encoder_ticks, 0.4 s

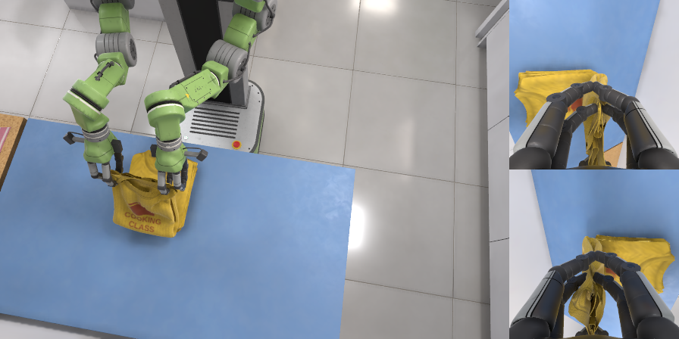R joints -13 -11 73 70 44 -134 -121, 569 -108 1012, 45 0 -89, -89 -1 -45, 0, tips 18 -3 147, 18 6 148, -18 3 146, -18 -15 145. L joints -19 -12 77 64 38 -130 -117, 566 71 1011, 45 1 -89, 89 1 45, 0, tips 18 2 147, 18 -7 148, -18 0 145, -18 19 145. Torso joints 686. Base. Camera 798 328 2000, -30 -5 -95, -15 99 -1
1896,1922,2880,2843,2544,525,677,0,18,-3,147,18,6,148,-18,3,146,-18,-15,145,1832,1912,2927,2777,2482,565,717,0,18,2,147,18,-7,148,-18,0,145,-18,19,145,686,0,0,2048

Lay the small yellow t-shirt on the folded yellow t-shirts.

1890,1848,2867,2918,2519,558,661,0,18,23,131,18,-32,122,-18,-28,124,-18,17,129,1815,1839,2917,2849,2451,596,711,0,18,-23,132,18,30,123,-18,28,125,-18,-11,131,686,0,0,2048
